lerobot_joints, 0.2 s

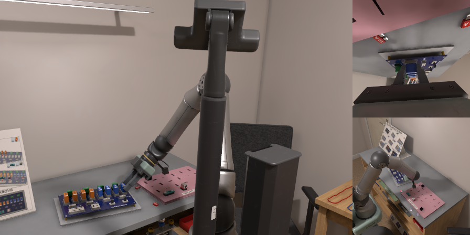R joints 43 25 32 123 47 48 53, 474 41 49, 15 70 -70, -98 21 0, 28. Torso joints 439. Base. Camera -530 623 625, 75 -61 -25, -62 -78 4
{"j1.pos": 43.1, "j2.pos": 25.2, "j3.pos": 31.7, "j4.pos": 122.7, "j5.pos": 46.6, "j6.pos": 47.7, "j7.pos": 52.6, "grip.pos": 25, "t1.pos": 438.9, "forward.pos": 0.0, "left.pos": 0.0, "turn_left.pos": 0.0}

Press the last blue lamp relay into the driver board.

{"j1.pos": 43.0, "j2.pos": 24.8, "j3.pos": 31.6, "j4.pos": 122.7, "j5.pos": 46.4, "j6.pos": 47.7, "j7.pos": 52.9, "grip.pos": 0, "t1.pos": 439.0, "forward.pos": 0.0, "left.pos": -0.3, "turn_left.pos": 0.0}
